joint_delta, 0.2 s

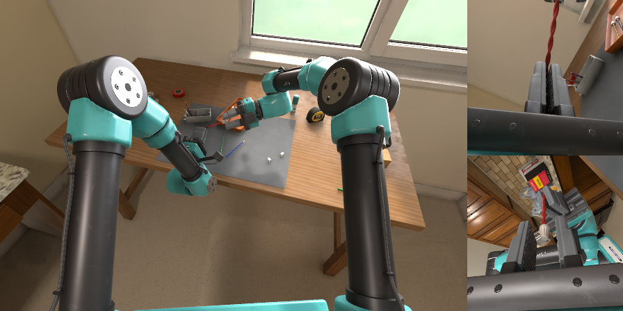R joints -4 56 72 59 76 167, 680 -13 155, -17 96 -23, -28 -27 -92, 26. L joints -12 56 125 -9 -99 77, 654 81 132, 92 -28 26, 21 -19 -96, 4. Camera 48 -4 696, 66 -3 -75, -5 -100 0

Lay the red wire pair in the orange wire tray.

R521490489486525509500 L495497497517515509496
